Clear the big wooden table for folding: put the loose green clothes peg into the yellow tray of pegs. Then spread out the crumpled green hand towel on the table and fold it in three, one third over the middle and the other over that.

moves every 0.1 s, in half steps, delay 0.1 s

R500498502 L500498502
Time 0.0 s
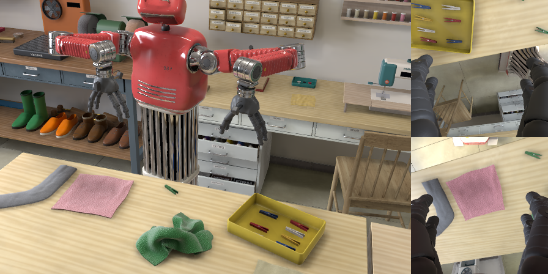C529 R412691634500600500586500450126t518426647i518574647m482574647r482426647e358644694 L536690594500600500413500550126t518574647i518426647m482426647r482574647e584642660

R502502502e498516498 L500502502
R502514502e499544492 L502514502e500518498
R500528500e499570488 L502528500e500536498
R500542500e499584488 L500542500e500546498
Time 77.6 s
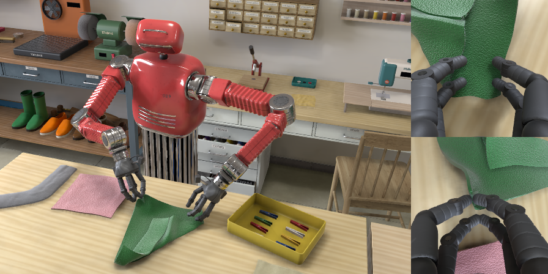C529 R440758593537582456460471413000t517482645i518499644m482504647r482495648e376728685 L494765581438579494490500599033t518524646i518475646m482472646r482528646e578691646

Lt500495500i500505500m500504500r500495500
Lt500495500i500505500m500504500r500495500
Lt500495500i500505500m500505500r500495500
Lt500496500i500505500r500495500
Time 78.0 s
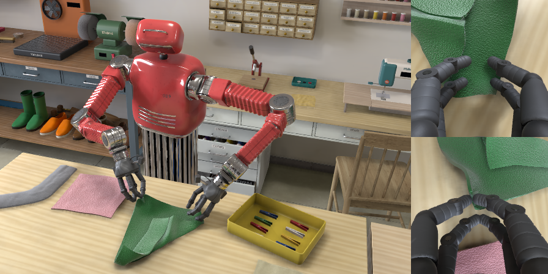C529 R440758593537582456460471413000t517482645i518499644m482504647r482495648e376728685 L494765581439579494490500599020t518517646i518481646m482474646r482525647e578691646

Lt500496500i500505500m500505500r500494500
Lt500496500i500505500m500505500
Lt500496500i500505500m500505500r500494499
Lt500496500i500505500m500505500r500493499
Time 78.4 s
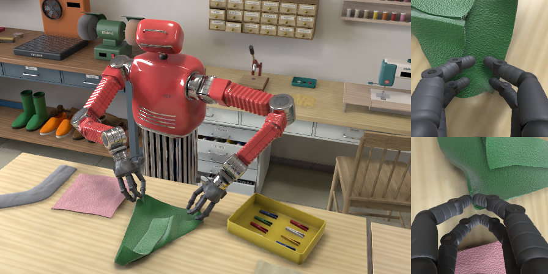C529 R440758593537582456460471413000t517482645i518499644m482504647r482495648e376728685 L494765581439579494490500599009t518512646i518487647m482477647r482522647e578691646

Lt500496500i500505500m500506500
Lt500496500i500505500
Lt500496500i500505500m500506499r500494499
Lt500496500i500505500m500501499r500494500
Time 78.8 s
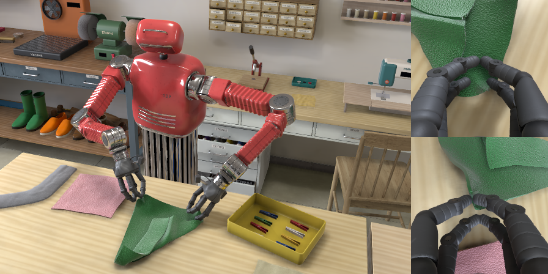C529 R440758593537582456460471413000t517482645i518499644m482504647r482495648e376728685 L494765581439579493490500599000t518507647i518492647m482479647r482519647e578691646

Lt500495500i500506500m500501499
Lt500494499i500507499r500494499
Lt500496498i500506497m500505499r500494498
Lt500487493i500520489m500519494r500481492
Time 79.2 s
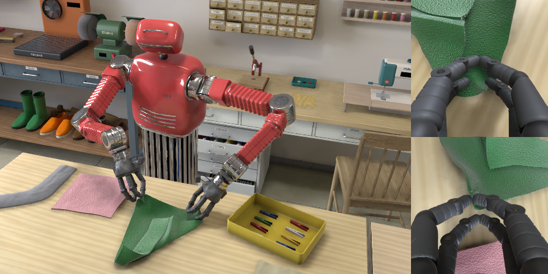C529 R440758593537582456460471413000t517482645i518499644m482504647r482495648e376728685 L494765582439579494490500599000t518505648i518493649m482478647r482517647e578691646

Lt500478487i500533479m500533486r500468484
Lt500471480i500542468m500540477r500463476
Lt500471481m500533480r500469480
Li500541469r500470480
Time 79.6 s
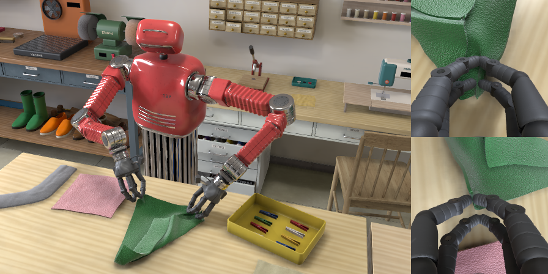C529 R440758592537582456460471413000t517482645i518499644m482504647r482495648e376728685 L494765581439579494490500599000t518504646i518495647m482488644r482506643e578691646

hold
hold
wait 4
R502490504 L502490504500504498500
R503482508500502498500 L504482504498506498500
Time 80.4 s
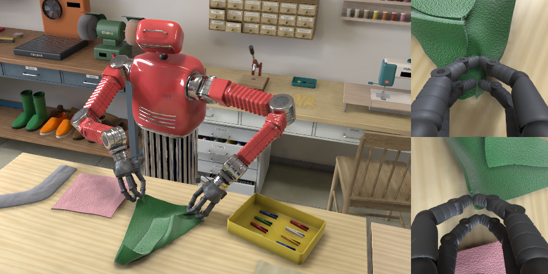C529 R440758592537582456460471413000t517482645i518499644m482504647r482495648e376728685 L494765581439579494490500599000t518504646i518495647m482488644r482506643e578691646

R505476509 L506476505498508500500
R505476509e492486497 L507474505498508500500
R505476509502502500500e496486496 L506474503498506498500
R505476509e496490498 L506474503496506498500
